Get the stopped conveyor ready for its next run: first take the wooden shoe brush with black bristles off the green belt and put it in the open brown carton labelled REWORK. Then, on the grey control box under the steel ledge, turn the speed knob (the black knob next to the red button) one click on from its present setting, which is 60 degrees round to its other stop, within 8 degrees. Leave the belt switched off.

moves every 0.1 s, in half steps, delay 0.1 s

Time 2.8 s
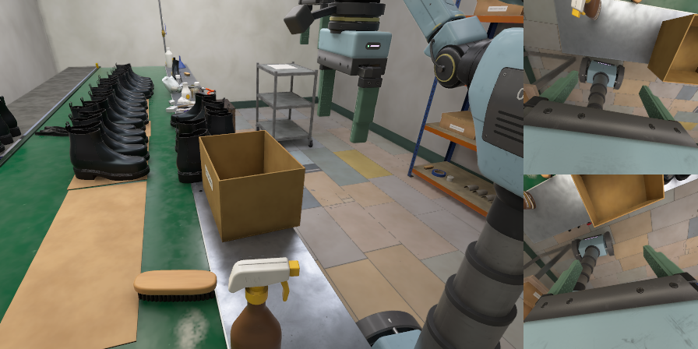C529 R530515435500600500480500598110e589466481 L529537357501600500481501598110e566495294

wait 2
R499498504498502500500
R496498513496504503500
R495496521494506503500
R492496528490510504500
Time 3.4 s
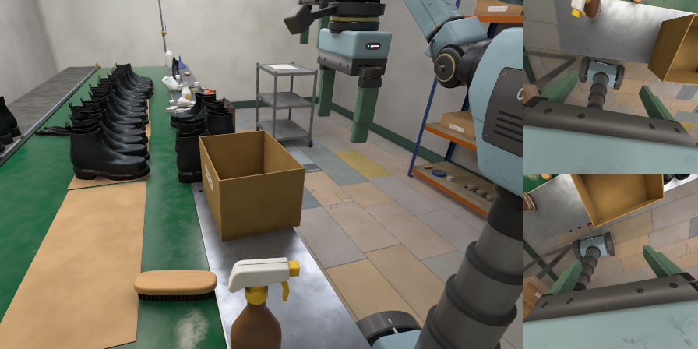C529 R529514436499600498481501598110e589467482 L529537357501600500481501598110e566495294

R489496534488512504500e516518526
R490496540487514504500e521522529
R489496546483516505500e522530535
R488500553481518505500e523538539
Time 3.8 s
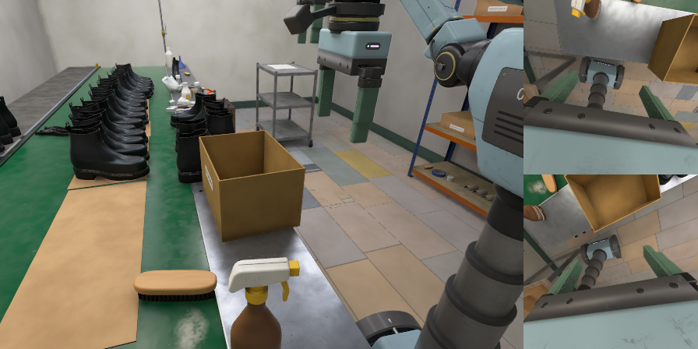C529 R527513443495599490490510599110e593471488 L529537357501600500481501598110e566495294

R488506559479518506500e521546543
R488512559476518504500e519552543
R488520559474520502500e517562542
R485528555472518503500e515570540
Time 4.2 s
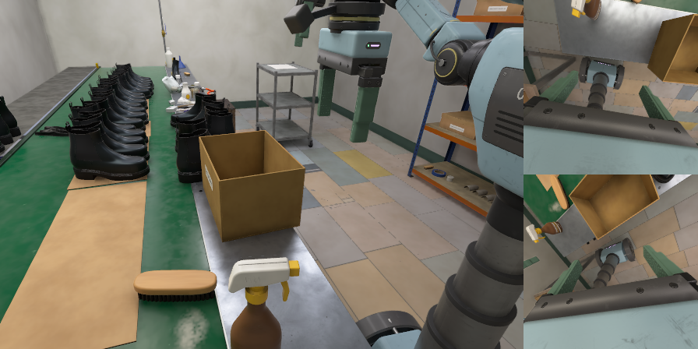C529 R525514456489596474503527596110e598481497 L529537357501600500481500598110e566495294

R482536552472516503500e510576537
R479544544470516501500e503582532
R475556533467514499500e492590526
R470564517467512497500e485596519
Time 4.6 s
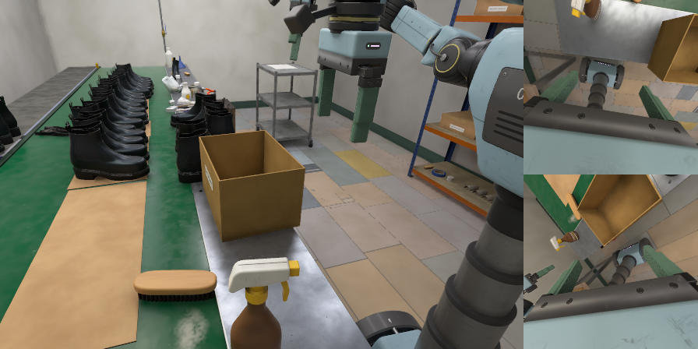C529 R521522467482587455515548587110e600498505 L529537357501600500481500598110e566495294

R465568500467508495500e471594509
R458570481467504495500e461596498
R455572459468500493500e449596488
R451568435470494493500e437590474
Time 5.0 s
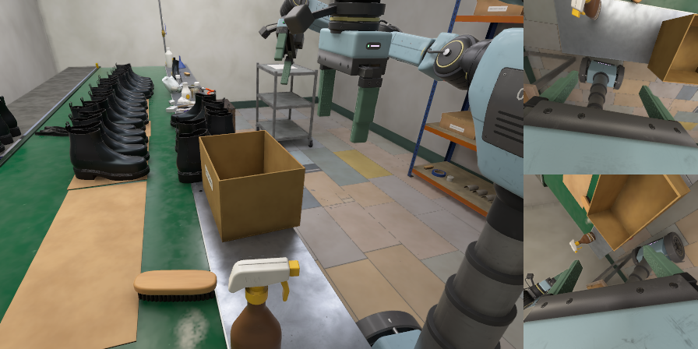C529 R513536468481573435521568570110e594520508 L529537357501600500481501598110e566495294

R445560412473490494500e431578463
R445554390477486494500e421568450
R450540372483482495500e415554439
R453528354487478496500e413540427
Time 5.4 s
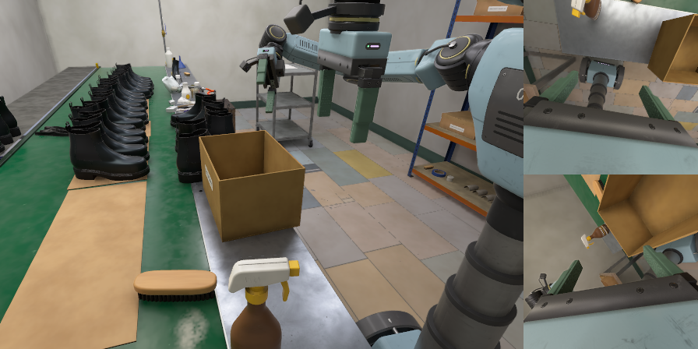C529 R501550450490558419520580556110e579538499 L529537357501600500481501598110e566495294

R459518339491476495500e407524414
R468512331497476496500e410508408
R478510329504476499500e417494402
R487510326512476500500e421478393
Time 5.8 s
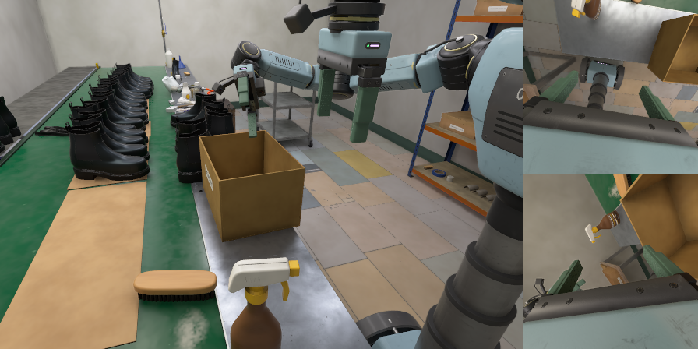C529 R492555416507553415513583553110e558544481 L529537357501600500481501598110e566495294

R494514331521480503500e429464390
R499522348527486506500e444458396
R500528368532490507500e457452398
R498532389534494511500e467448402
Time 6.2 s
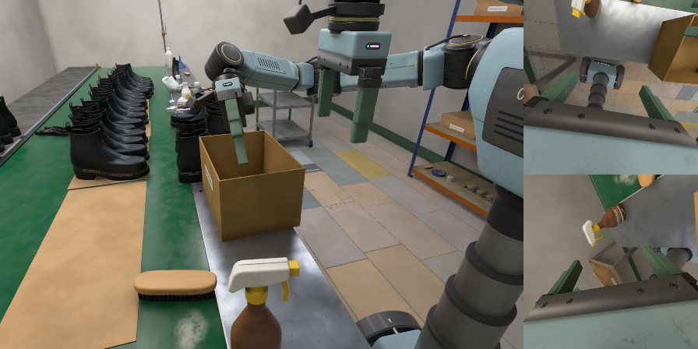C529 R490558379520565426503575566110e542537457 L529537357501600500481501598110e566495294

R492532414535498516500e477448413
R485530436536502520500e487450423
R476528451534506523500e492454428
R466522469533508525500e499456435
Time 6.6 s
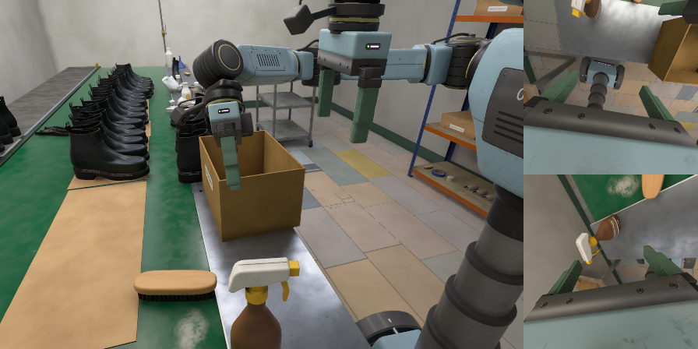C529 R488565358514584447494554584110e536525436 L529537357501600500481501598110e566495294

R459516485531510527500e500460441
R453508496529510530500e506458448
R448500505525510530500e507462456
R445492511523510529500e510472462
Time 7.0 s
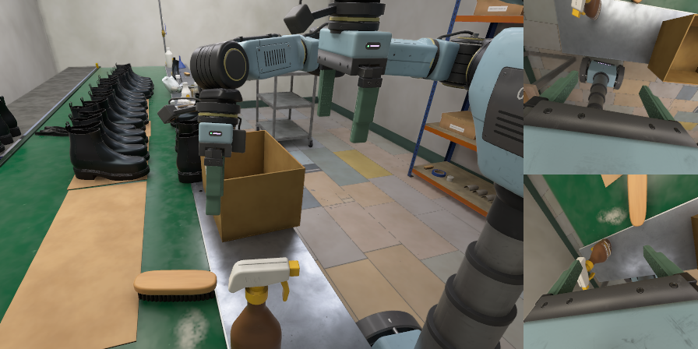C529 R479569353493595469492530595110e536515423 L529537357501600500481501598110e566495294

R445484513521510529500e511474466
R450480514519510527500e511474470
R454476516516508526500e510476474
R458472515514506524500e509480478
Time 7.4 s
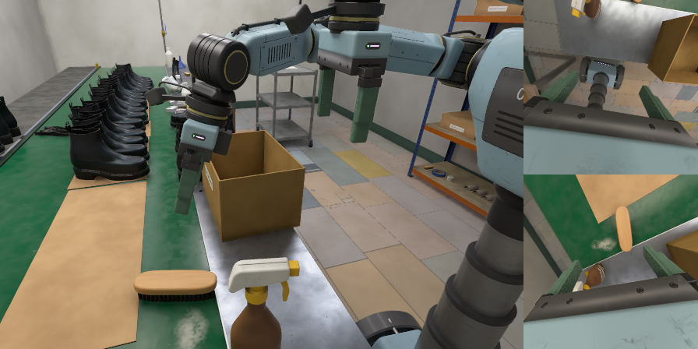C529 R468566356471595486495513599110e538510415 L529537357501600500481501598110e566495294

R464472512512506520500e509486482
R469474509509504519500e508486485
R475478508507504515500e506486489
R483482507506502511500
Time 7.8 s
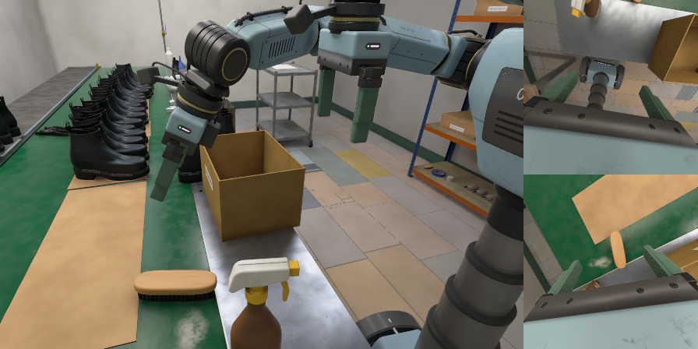C529 R459560359455589497498503600110e540506410 L529537357501600500481501598110e566495294

R488488504503502508500
R494494503
R498498500
hold
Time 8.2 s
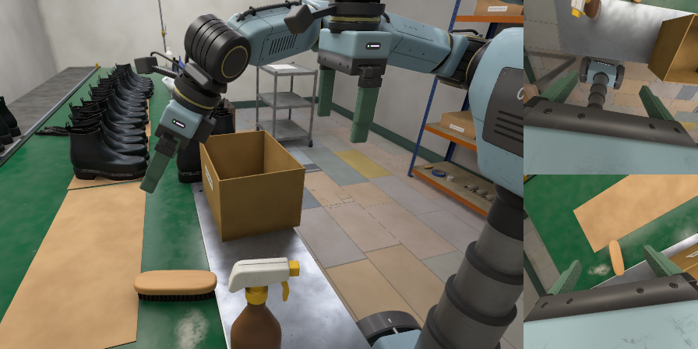C529 R457557360450587500500500600110e541505409 L529537357501600500481501598110e566495294

hold
R500502500 L500502500
R500510500e500508500 L500510500e500510500
R500522500e500522500 L500522500e500522500
R500534500e500534500 L500534500e500534500
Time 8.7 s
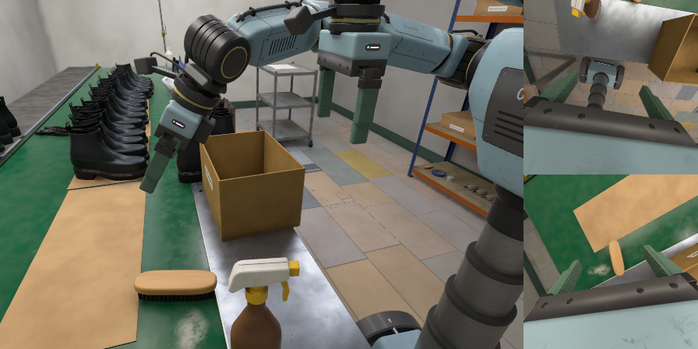C529 R457558361450587500500500600110e541505409 L529538357501600500481501598110e566496294

R500544500e500540500 L500542500e500542500
R500554500e498546502 L500552500e500548498
R500548500e498544500 L500548500e500544498
R500540500e500540500 L500540500e500540500
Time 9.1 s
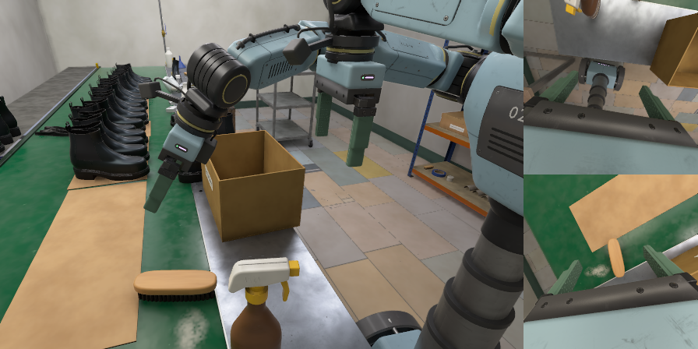C529 R457568360450587500500500600110e540514409 L529547357501600500481501598110e566505294

R500538500e500540500 L500538500e500540500
R500536500e500538500 L500536500e500538500
R500538500e500536500 L500538500e500538500
R500538500e500536500 L500538500e500538500
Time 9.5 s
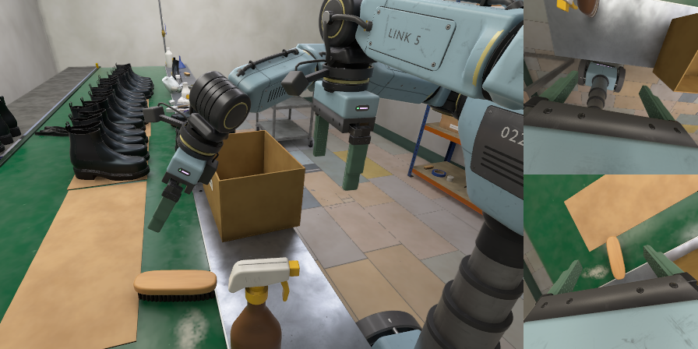C529 R457577360450587500500500600110e540523409 L529556357501600500481501598110e566514294

R500534500e500536500 L500534500e500534500
R500534500e500536500 L500534500e500534500
R500536500e500536500 L500536500e500536500
R500536500e500536500 L500538500e500536500
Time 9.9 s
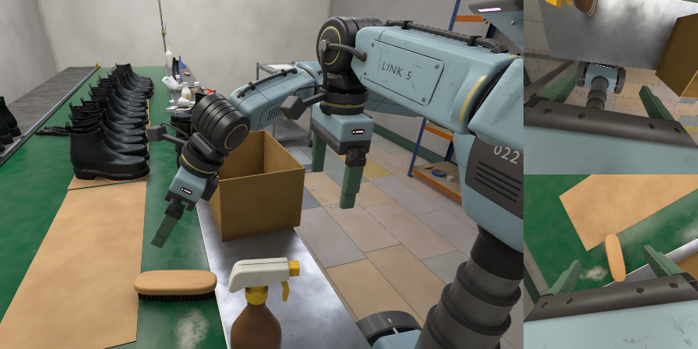C529 R457585360450587500500500600110e540531409 L529564357501600500481501598110e566522294

R500536500e500536500 L500536500e500536500
R500534500e500534500 L500534500e500536500
R500534500e500534500 L500532500e500534500
R500528500e500532500 L500528500e502530502
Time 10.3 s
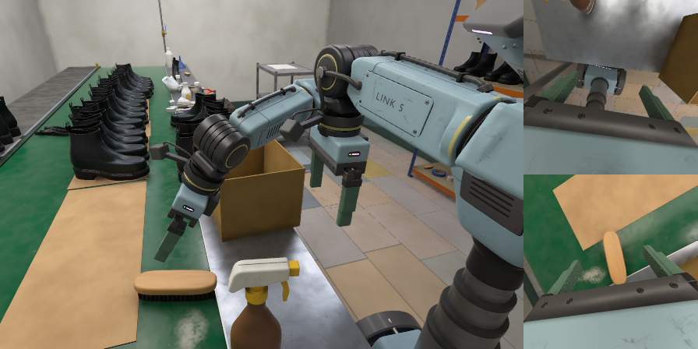C529 R457593361450587500500500600110e540539409 L529572357501600500481501598110e566530294

R502520500e502528500 L500520500e503526504
R500508500 L500510500
hold
hold
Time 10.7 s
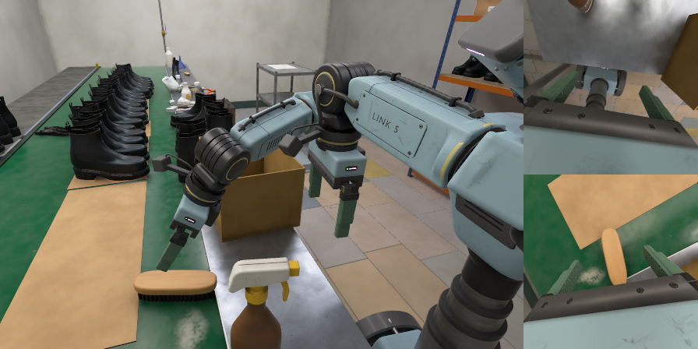C529 R457598361450587500500500600110e541545409 L529577357501600500481501598110e566535294

hold
hold
R500524500500498500492
R498548500500498500478
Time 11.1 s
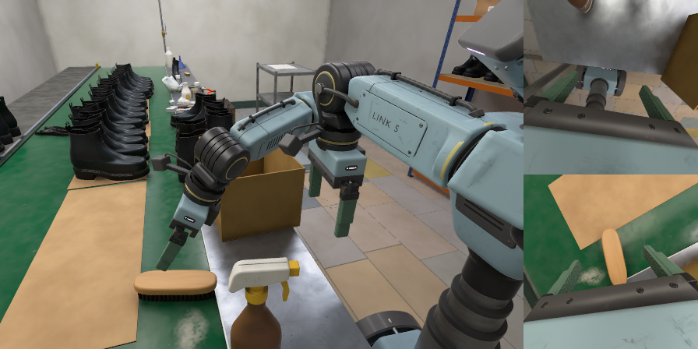C529 R457597360450587500500500600110e541545409 L529577357501600500481501598110e566535294

R494572499
R493584497500498500491
R496584499
R496576501500498502500
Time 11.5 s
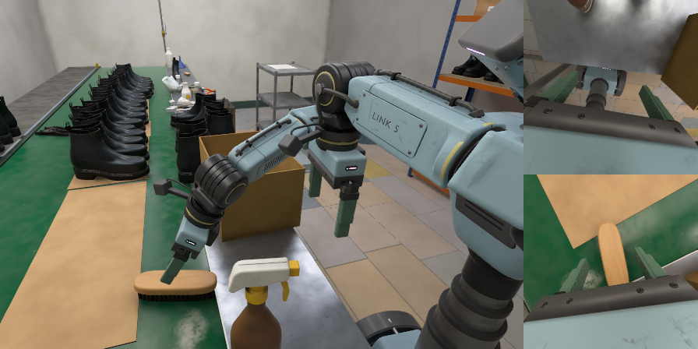C529 R456612360450587499499500600080e539553408 L529577357501600500481501598110e566535294

R498558500
R500542500
R500522500
hold
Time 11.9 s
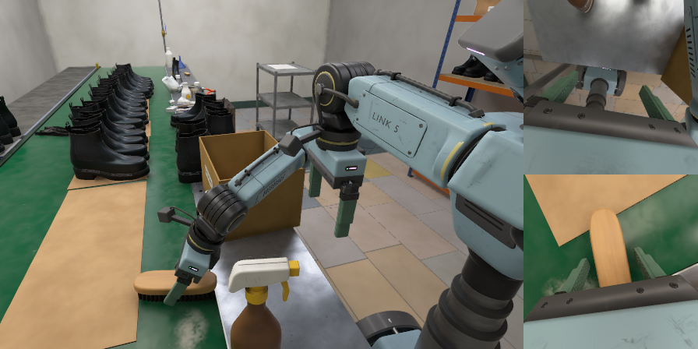C529 R455625360450586499498500600080e539561407 L529577357501600500481501598110e566535294

hold
R500500500500500500460
R500500500500500500460
R500500500500500500460
